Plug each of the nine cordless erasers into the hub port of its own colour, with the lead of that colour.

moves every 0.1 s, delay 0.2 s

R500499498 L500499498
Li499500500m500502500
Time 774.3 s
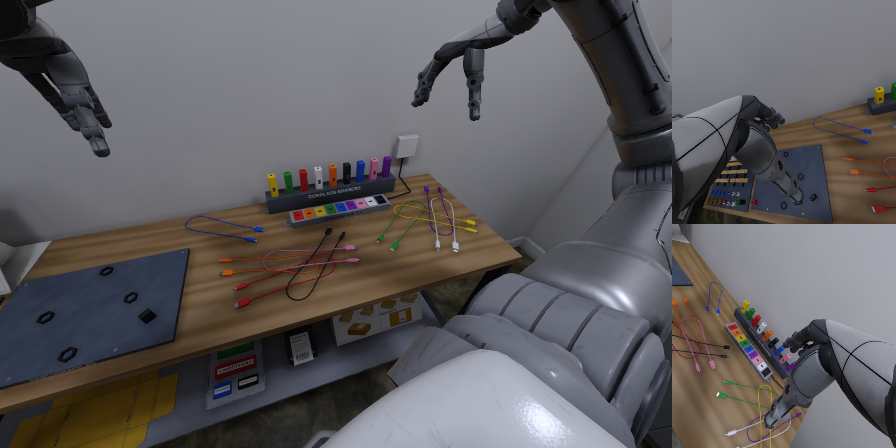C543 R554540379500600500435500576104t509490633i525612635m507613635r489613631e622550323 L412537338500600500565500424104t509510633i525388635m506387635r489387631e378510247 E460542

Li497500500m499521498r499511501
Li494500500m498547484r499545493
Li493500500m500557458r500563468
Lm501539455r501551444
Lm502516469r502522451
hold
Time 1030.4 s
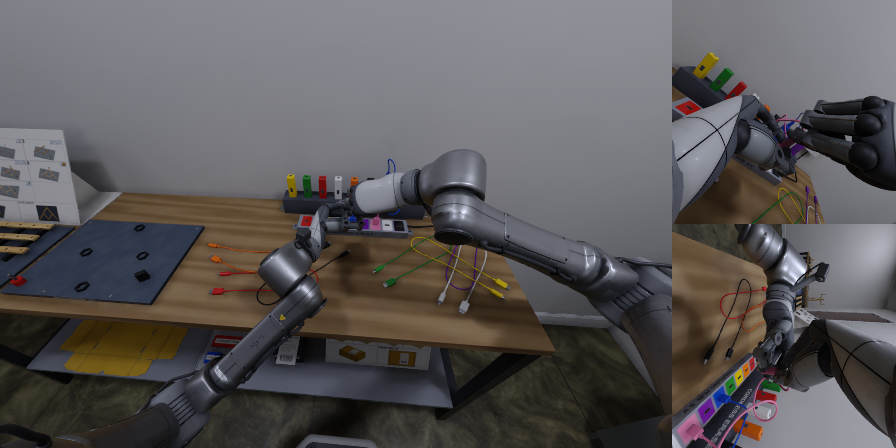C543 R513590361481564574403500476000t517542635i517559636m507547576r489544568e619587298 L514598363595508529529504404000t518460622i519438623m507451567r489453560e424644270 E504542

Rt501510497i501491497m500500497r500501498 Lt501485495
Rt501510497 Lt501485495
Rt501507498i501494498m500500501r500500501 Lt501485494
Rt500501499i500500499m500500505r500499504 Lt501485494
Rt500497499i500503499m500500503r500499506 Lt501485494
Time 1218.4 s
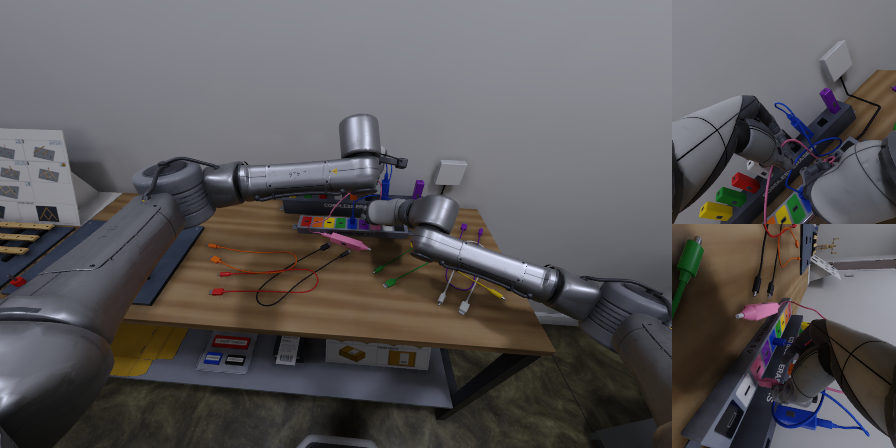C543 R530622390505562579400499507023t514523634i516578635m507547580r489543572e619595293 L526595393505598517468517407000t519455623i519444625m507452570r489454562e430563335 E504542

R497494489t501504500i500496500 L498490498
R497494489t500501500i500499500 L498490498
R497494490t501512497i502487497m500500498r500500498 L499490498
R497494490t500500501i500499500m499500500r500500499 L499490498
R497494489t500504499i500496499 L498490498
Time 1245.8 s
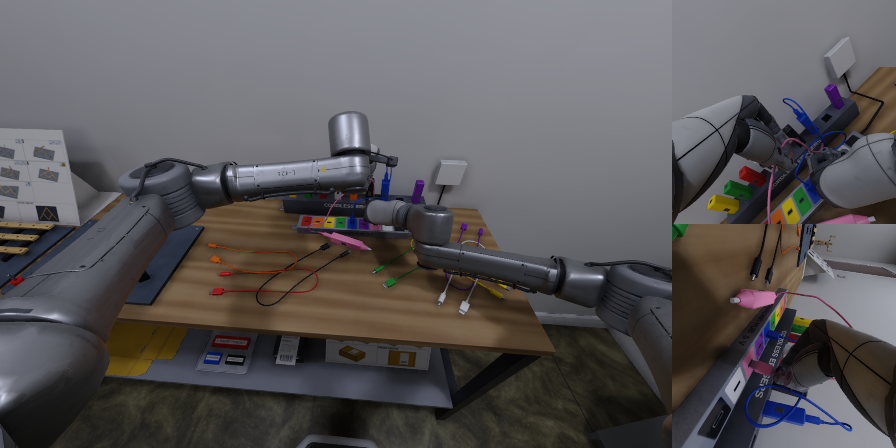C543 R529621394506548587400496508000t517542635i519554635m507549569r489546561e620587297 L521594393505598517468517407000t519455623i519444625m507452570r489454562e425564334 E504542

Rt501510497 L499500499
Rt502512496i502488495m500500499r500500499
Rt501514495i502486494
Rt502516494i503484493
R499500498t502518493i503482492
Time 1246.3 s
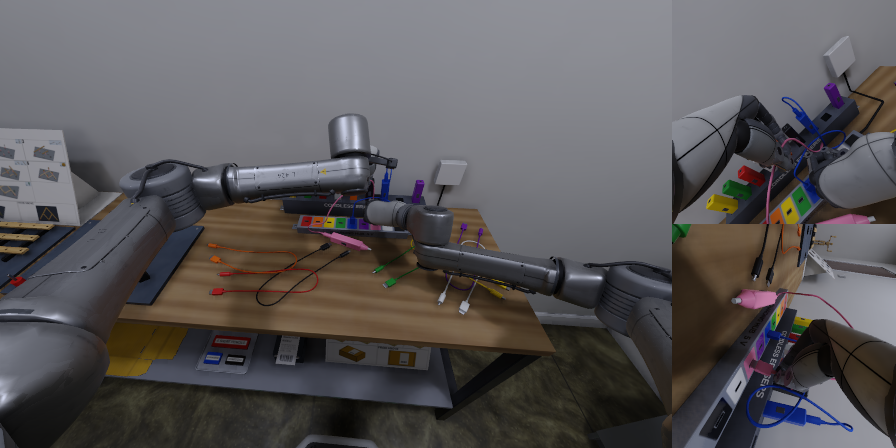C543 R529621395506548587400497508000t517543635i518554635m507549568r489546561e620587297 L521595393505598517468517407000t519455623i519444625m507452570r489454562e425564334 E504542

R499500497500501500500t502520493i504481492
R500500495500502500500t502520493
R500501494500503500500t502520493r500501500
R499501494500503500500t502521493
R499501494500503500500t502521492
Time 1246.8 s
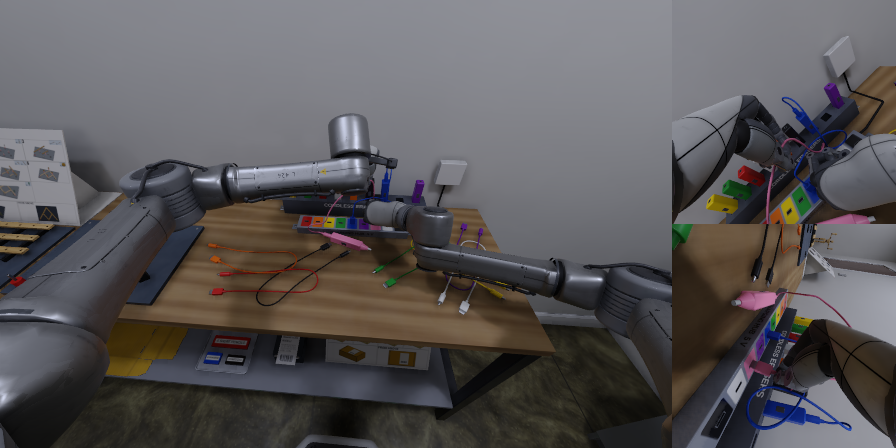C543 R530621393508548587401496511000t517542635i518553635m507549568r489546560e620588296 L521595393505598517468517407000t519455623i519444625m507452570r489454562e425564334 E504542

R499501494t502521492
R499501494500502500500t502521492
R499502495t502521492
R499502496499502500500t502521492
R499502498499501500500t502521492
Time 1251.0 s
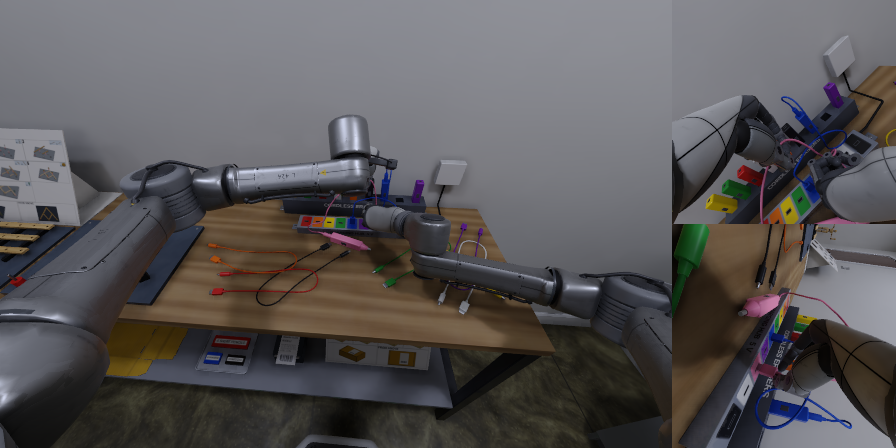C543 R530623391512548587401496515002t516536635i518562635m507547580r489543571e620592295 L521595393505598517468517407000t519454622i520444624m507452568r489453560e425565334 E504542

Rt501504499 Lt502484493
R499502499t501505499 Lt502484493
Lt502484493
Rt501505499 Lt502484493
R499501499t501503499 Lt502484493
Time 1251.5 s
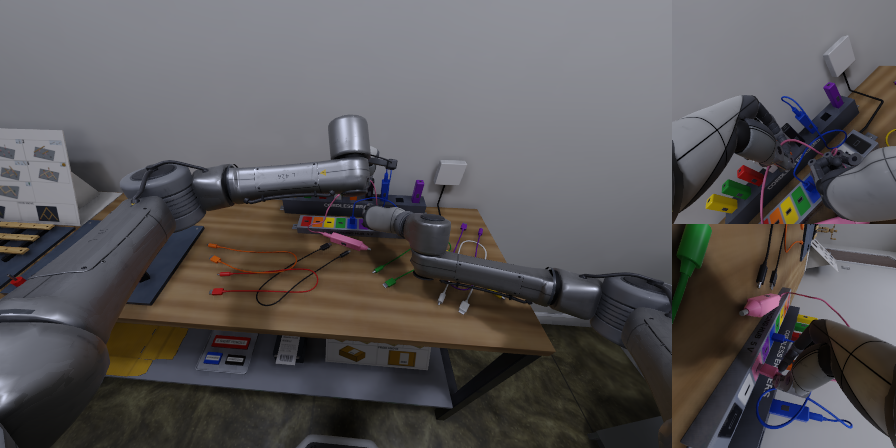C543 R530623391512548587401497515002t516537635i518562635m507547580r489543571e620592295 L521595393505598517468517407000t519454622i520444624m507452568r489453560e425565334 E504542

R498500499t500502500i500497501 Lt502484493
R498499499 Lt502484492
Ri500495500 Lt502484492
R498499499i501493499 Lt502484493
Rt501504499i501495499 Lt502484493
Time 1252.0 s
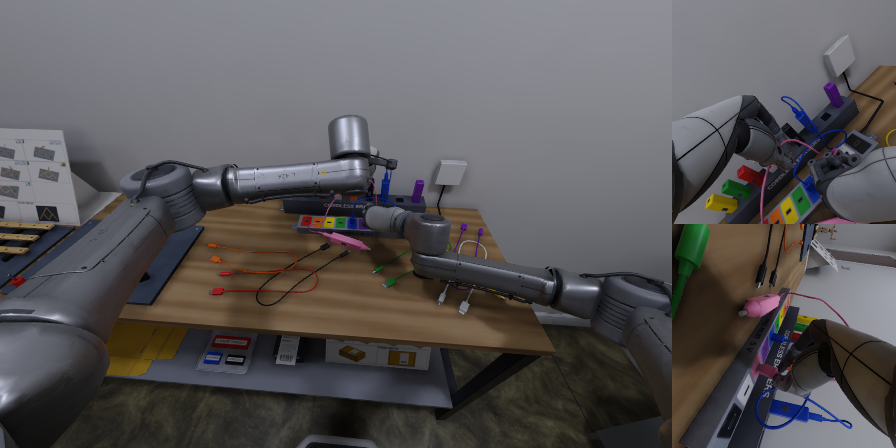C543 R530623391512548587401497515001t516536635i517560636m507547580r489543571e620592295 L521596393505598517468517407000t519454622i520444624m507452568r489453560e425565334 E504542

Rt502514496i502489496m500500499r500500499 Lt502484493
Rt503523492i504481492m500500496r500500497 Lt502484493
Rt503528490i504476489 Lt502484493
R500501499t503524491m500500497r500500497 Lt502484493
Rt502519492m500500497r500500497 Lt502484493
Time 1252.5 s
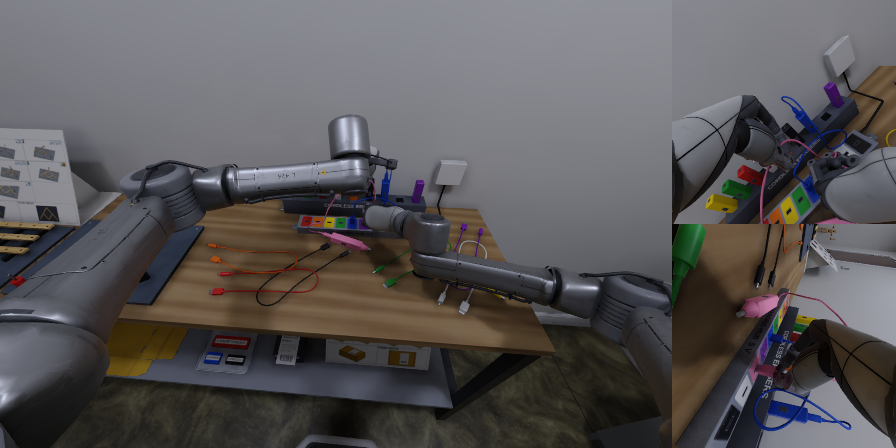C543 R529622391511548587401496515000t518544633i521555635m507548577r489544569e620592295 L521595393505598517468517407000t519454622i520444624m507452568r489453560e425565334 E504542

Rt502519492m500500497r500500497 Lt502484493
Rt502519492m500500497r500500497 Lt502484492
Rt502519492m500500497r500501497 Lt502484492
Rt502520492m500500497r500501497 Lt502484493
Rt502520492m500500497r500501497 Lt502484493
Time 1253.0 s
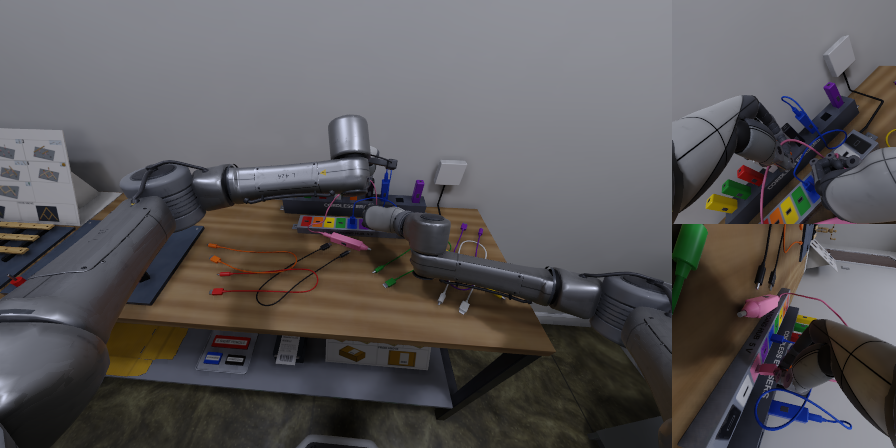C543 R529623391512548587401496515000t518544633i519554635m507548572r489544564e620592295 L521595393505598517468517407000t519454622i520444624m507452568r489453560e425565334 E504542

Rt502520492m500500497r500501498 Lt502484493
Rt502520492m500501497 Lt502484493
Rt502520492r500502499 Lt502484493
Rt502520492 Lt502484493
Rt502520492 Lt502484493
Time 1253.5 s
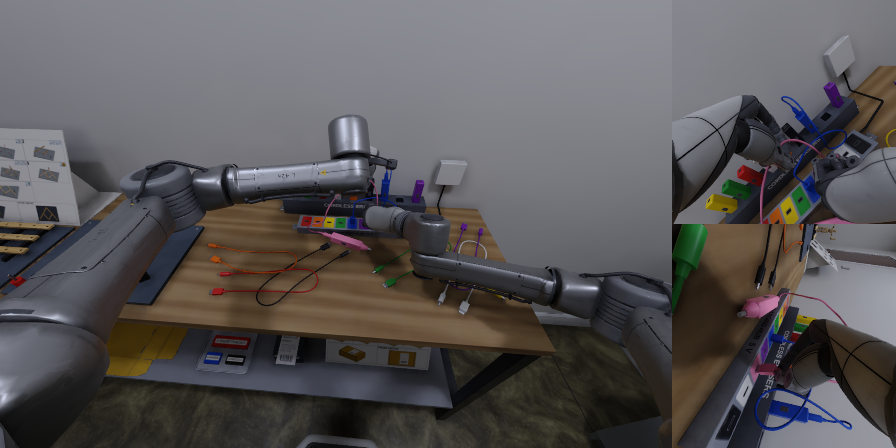C543 R529623391512548587401496515000t518544633i519554635m507549567r489547560e620592295 L521596393505598517468517407000t519454622i520444624m507452568r489453560e425565334 E504542

Rt502518493i503481491m500500501 Lt502484492
Rt500509496i501491495m500499504r500498504 Lt502484492
Rt499496500i499505500m500500507r500499505 Lt502484493
Rt498490501i498512501m500499506r500497508 Lt502484493
Ri498511501m500499509r500499506 Lt502484493
Rt499492501m500498507r500499505 Lt502484493
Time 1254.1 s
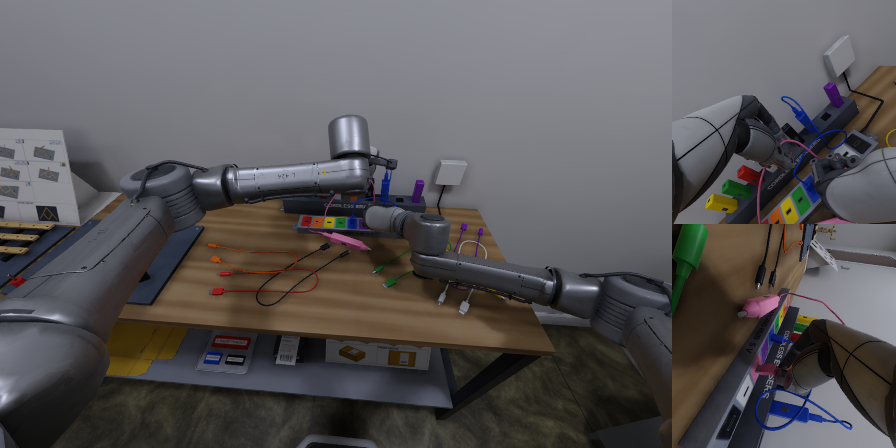C543 R530623391512548587401496515000t517540634i518560635m507548574r489545566e620592295 L521596393505598517468517407000t519454622i520444624m507452568r489453560e425565334 E504542

Rt499496500m500499505 Lt502484493
Rt500499500m500500501 Lt502484493
Lt502484493
Rt500501500 Lt502484492
Lt502484492
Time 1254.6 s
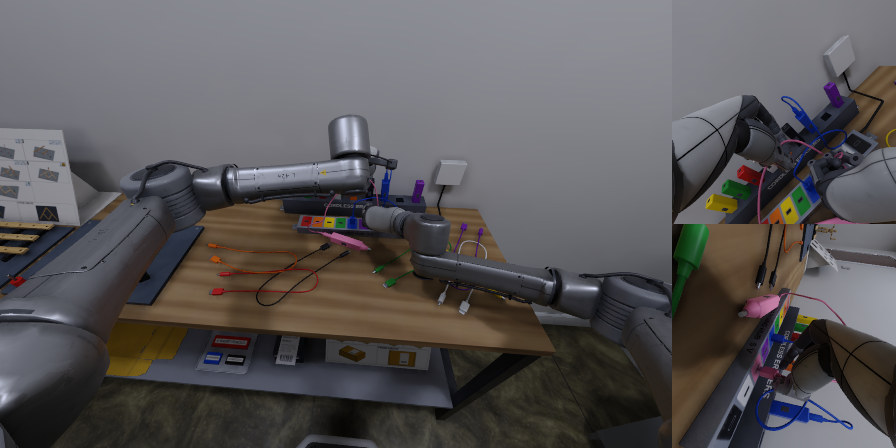C543 R530623391512548587401496515007t516533634i517567636m507547581r489544571e620592295 L521595392505598517468517407000t519454622i520444624m507452568r489453560e425565334 E504542

Lt502484493
Lt502484493
R500499496 Lt502484493
R500499494 Lt502484493
R499499494 Lt502484493
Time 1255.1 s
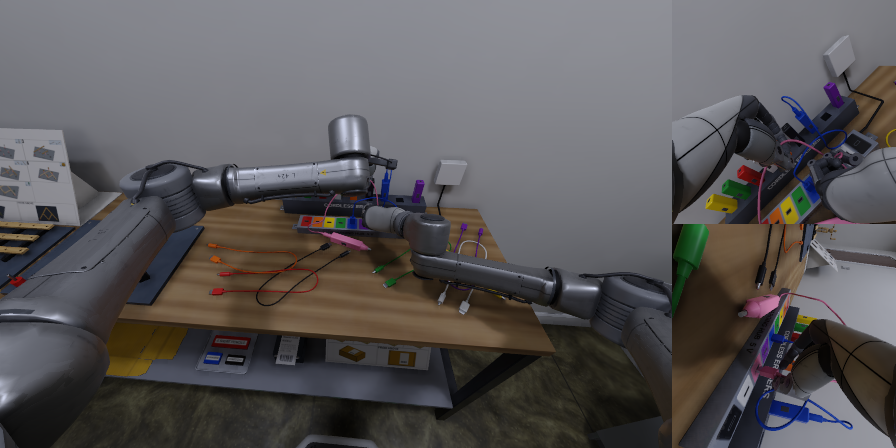C543 R530623391512548587401496515007t516534634i517567636m507547581r489544571e620592295 L521596392505598517468517407000t519454622i520444624m507452568r489453560e425565334 E504542

R499499495 Lt502484493
R499499494 Lt502484493
R500499495e501498500 Lt502484492
Re500498501 Lt502484492
Lt502484493
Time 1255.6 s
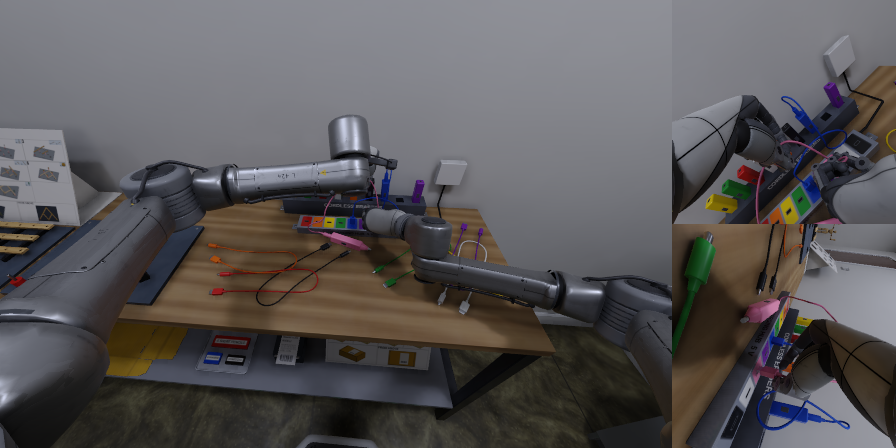C543 R530623388512548587401496515007t516534634i517567636m507547581r489544571e621592294 L521596392505598517468517407000t519454622i520444624m507452568r489453560e425565334 E504542

R499499499 Lt502484493
Lt502484493
Lt502484493
Lt502484493
Lt502484493
Lt502484492
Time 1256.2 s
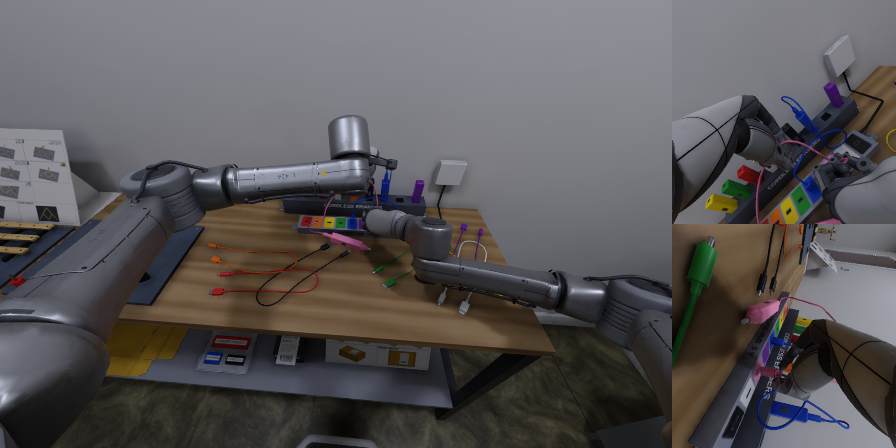C543 R530623388512548587401496515007t516534634i517567636m507547581r489544571e621592294 L521596392505598517468517407000t519454622i520444624m507452568r489453560e425565334 E504542

Lt502484492
Lt502484493
Lt502484493
Lt502484493
Lt502484493
Lt502484493
Lt502484493
Lt502484493
Lt502484492
Lt502484492
Lt502484493
Lt502484493
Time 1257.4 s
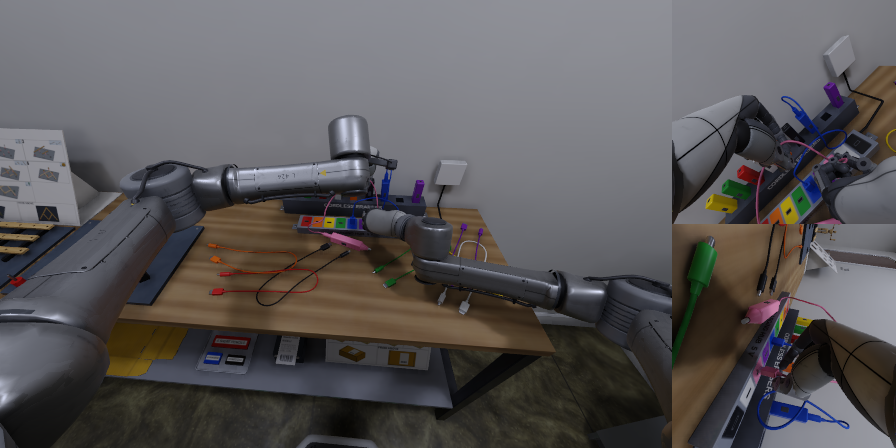C543 R530623388512548587401496515007t516534634i517567636m507547581r489544571e621592294 L521596392505598517468517407000t519454622i520444624m507452568r489453560e425565334 E504542

Lt502484493
Lt502484493
Lt502484493
Lt502484493
Lt502484493
Lt502484492
Lt502484492
Lt502484493
Lt502484493
Lt502484493
Lt502484493
Lt502484493
Lt502484493
Lt502484493
Lt502484492
Lt502484492
Lt502484493
Lt502484493
Lt502484493
Lt502484493
Lt502484493
Lt502484493
Lt502484493
Lt502484492
Lt502484492
Lt502484493
Lt502484493
Lt502484493
Lt502484493
Lt502484493
Lt502484493
Lt502484493
Lt502484493
Lt502484492
Lt502484492
Lt502484493
Lt502484493
Lt502484493
Lt502484493
Lt502484493
Lt502484493
Lt502484493
Lt502484493
Lt502484492
Lt502484492
Lt502484493
Lt502484493
Lt502484493
Lt502484493
Lt502484493
Lt502484493
Lt502484493
Lt502484493
Lt502484492
Lt502484492
Lt502484493
Lt502484493
Lt502484493
Lt502484493
Lt502484493
Lt502484493
Lt502484493
Lt502484493
R499499498500503500500 L500499499t502484492
R499498497500507500500 L500500501t502484492
R498498496500510500500 L500501502t502484493
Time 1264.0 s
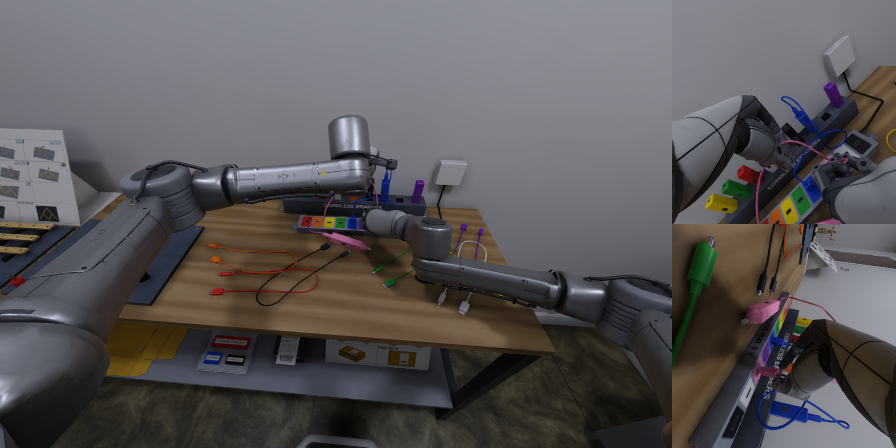C543 R530623388512548587401496516007t516534634i517567636m507547581r489544571e621592294 L521596392505598517468517407000t519454622i520444624m507452568r489453560e425565334 E504542

R499498496500511500500 L499501502t502484493
R499498495500511500500 L499501502t502484493
R499498496501512500500 L499500502t502484493
R499498497501510500500 L499500502t502484493
Lt502484493
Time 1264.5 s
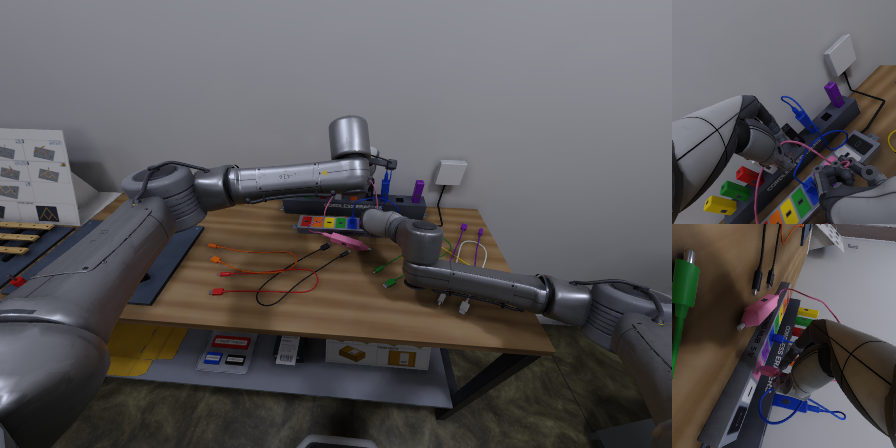C543 R530622386527548583406496532007t516534634i517567636m507547581r489544571e616598295 L521596394505598516467517407000t519454622i520444624m507452568r489453560e426565334 E504542

Lt502484493
Lt502484493
Lt502484492
Lt502484492
Lt502484493
Lt502484493
Lt502484493
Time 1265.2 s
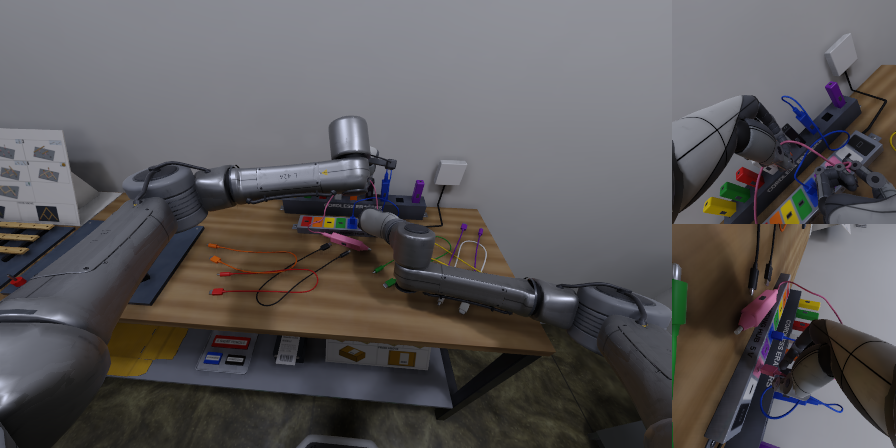C543 R530622386532548582408496539007t516534634i517567636m507547581r489544571e614599295 L521597395505598517468517407000t519454622i520444624m507452568r489453560e426565334 E504542

Lt502484493
Lt502484493
Lt502484493
Lt502484493
Lt502484493
Lt502484493
Lt502484492
Lt502484492
Lt502484493
Lt502484493
Lt502484493
Lt502484493
Lt502484493
Lt502484493
Rt500503500i500497500 Lt502484493
R499499498t501505500i501495500 Lt502484493
Rt501505500i501494500 Lt502484493
Rt501505500i501494500 Lt502484492
Rt500502500i500499500 Lt502484492
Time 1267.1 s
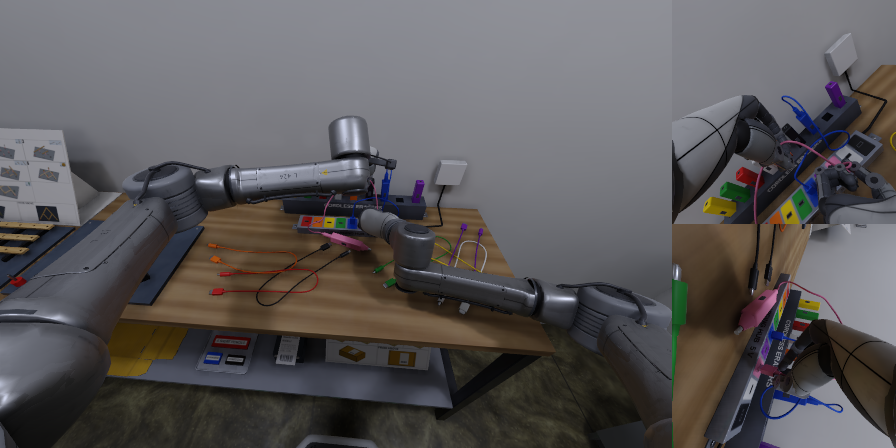C543 R530622386532548582408496539000t516538635i517562636m507547581r489544571e614599295 L521597395505598517468517407000t519454622i520444624m507452568r489453560e426565334 E504542

Rt501505499i501493498m500500499 Lt502484493
Rt501510497i502488496m500500497r500500497 Lt502484493
Rt501512496i502487495m500500496 Lt502484493
Rt501512496i502488496r500500497 Lt502484493
Rt500507498i501492498m500500497r500500497 Lt502484493
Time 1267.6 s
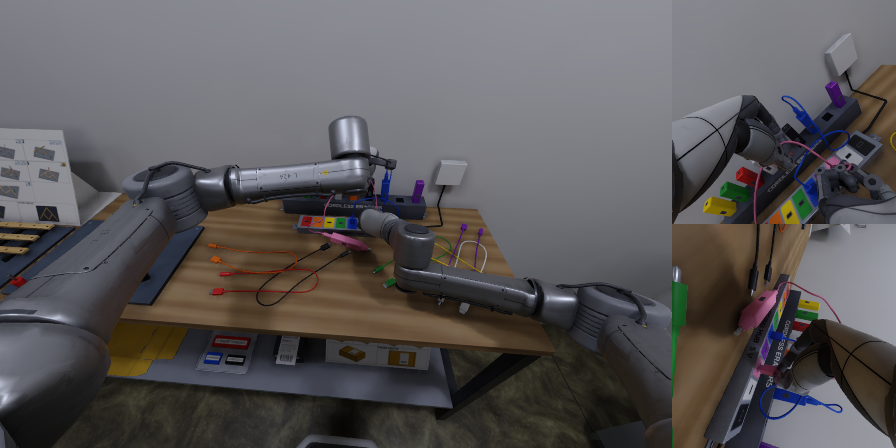C543 R530622386532548582408496539000t517542634i518558635m507547577r489544568e614599295 L521597395505598517468517407000t519454622i520444624m507452568r489453560e426565334 E504542

Rt500505498i501494498m500500497r500500497 Lt502484493
Rt500506498m500500497r500500497 Lt502484493
Ri501493498m500500497r500501497 Lt502484493
Ri501493498m500500497 Lt502484493
Lt502484492
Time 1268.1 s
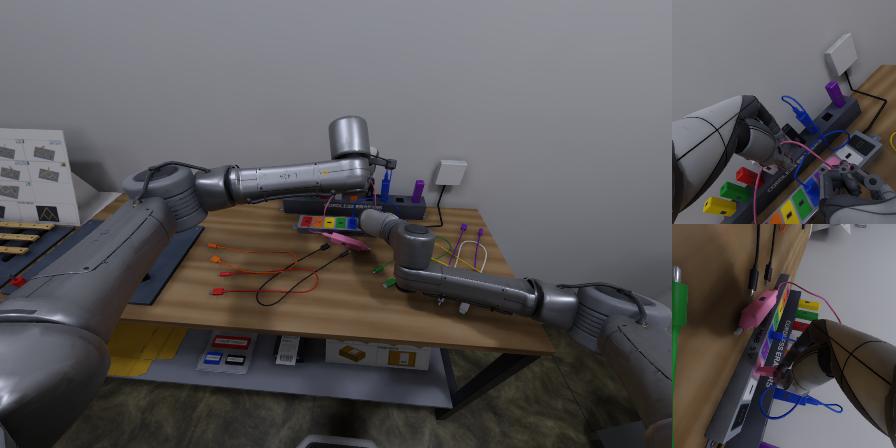C543 R530622386532548582408496539000t517541634i518558635m507547573r489544564e614599295 L521597395505598517468517407000t519454622i520444624m507452568r489453560e426565334 E504542

Lt502484492
Lt502484493
Lt502484493
Lt502484493
Lt502484493
Lt502484493
Lt502484493
Lt502484493
Lt502484493
Lt502484493
Lt502484492
Lt502484492
Lt502484493
Lt502484493
Lt502484493
Lt502484493
Lt502484493
Lt502484493
Lt502484493
Lt502484493
Lt502484493
Lt502484493
Lt502484492
Lt502484492
Rt501510497i502491496m500501499r500501499 Lt502484493
Rt501511497i502490496m500501498r500501498 Lt502484493
R500499500498497499500t501511497m500501498r500501498 Lt502484493
R500497502496492499500t501510497m500500498 Lt502484493
R501495504494487499500t501511497i502488496 Lt502484493
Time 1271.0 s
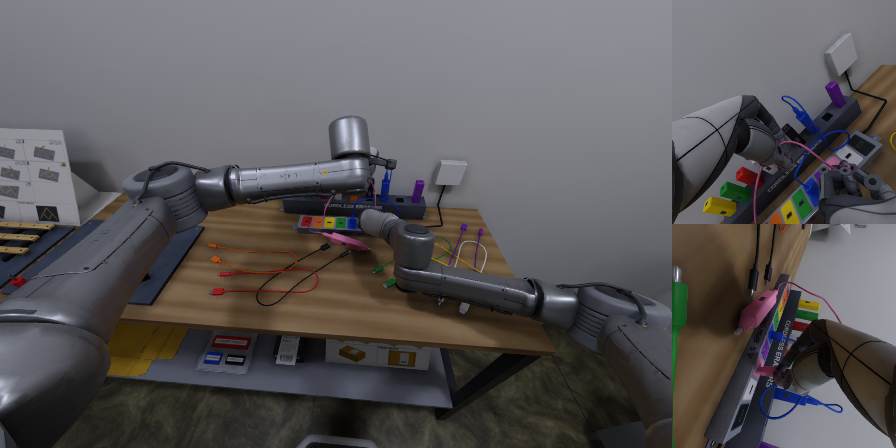C543 R530622386532548582408496538000t517542634i518558635m507548570r489546561e615598295 L521597395505598517468517407000t519454622i520444624m507452568r489453560e426565334 E504542

R502495504492485500500t501511497m500500499 Lt502484493
R502496504492484500500t501513496i502486495 Lt502484493
R501496504492484500500t501516494i502483493 Lt502484493
R501497504492484500500t502518493i503480492 Lt502484493
R501497504492485500500t502520492i504479491 Lt502484493
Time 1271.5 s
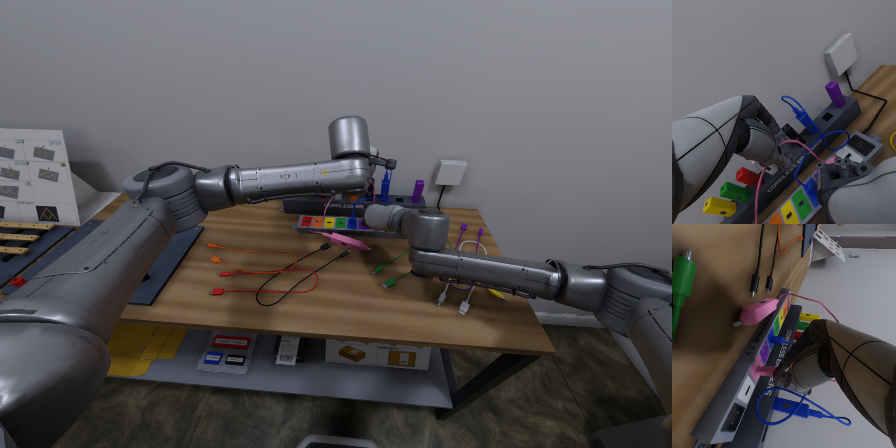C543 R530621388514557581401500516000t517542634i518558636m507548568r489546561e622582298 L521597395505598517468517407000t519454622i520444624m507452568r489453560e425565334 E504542

R501497504492485499500t502522491i504477490 Lt502484493
R501497505492485499500t502522491 Lt502484493
R501497505492484500500t502522491 Lt502484492
R500498504492484500500t502523490i503477489 Lt502484492
R502496504494488500500t502523490 Lt502484493
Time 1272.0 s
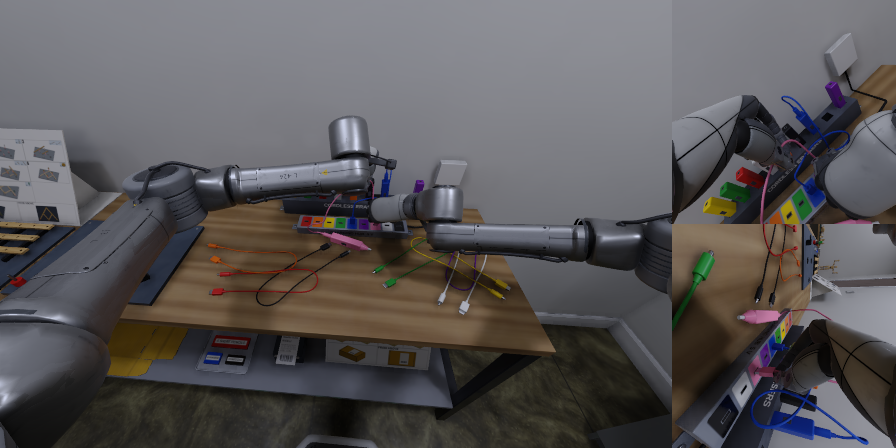C543 R530621390493567574401502489000t517542634i519557636m507548568r489546561e621555305 L521597394505598517468517407000t519454622i520444624m507452568r489453560e425565334 E504542

R502495503496494499500t502522490 Lt502484493
Rt502520492i502479491m500500499r500501499 Lt502484493
Rt502518493i502482492 Lt502484493
Rt501511497i500488496 Lt502484493
Rt501510497i499489496 Lt502484493
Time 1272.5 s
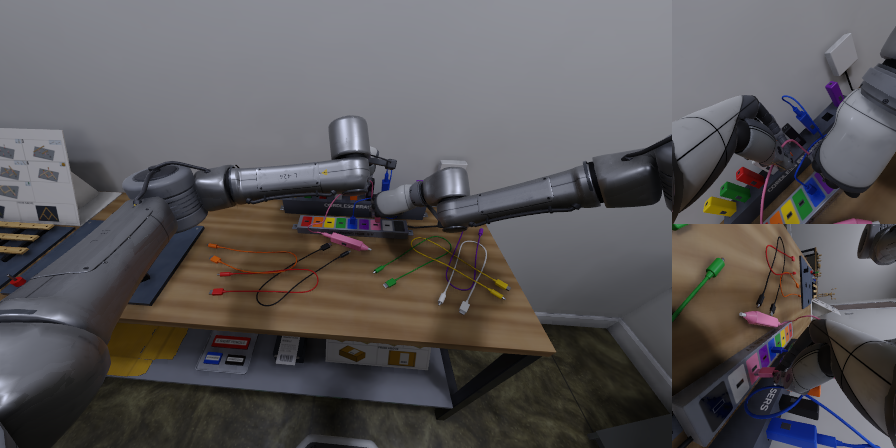C543 R530620392483572567403501475000t517542634i521557636m507548567r489547560e613536310 L521597394505598517468517407000t519454622i520444624m507452568r489453560e426565334 E504542

Rt501511497 Lt502484493
R498500498t501512496 Lt502484493
Lt502484493
R499500498 Lt502484493
Lt502484493
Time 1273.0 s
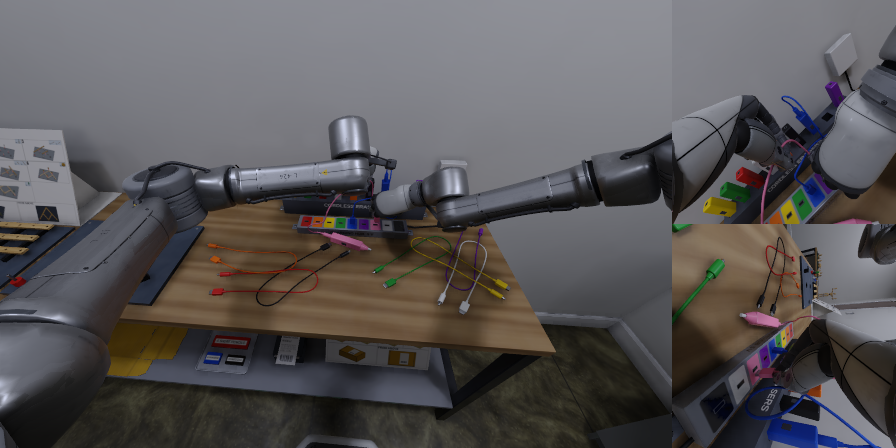C543 R530621391483573567403501475000t517542634i518558636m507548567r489547560e612536310 L521597394505598517468517407000t519454622i520444624m507452568r489453560e425565334 E504542

Lt502484493
Lt502484492
R499499497501502505500 Lt502484492
R500499495502504509500 Lt502484493
R502500496502504508500t501513496i501487495 Lt502484493
R502500498t501512496i501488495 Lt502484493
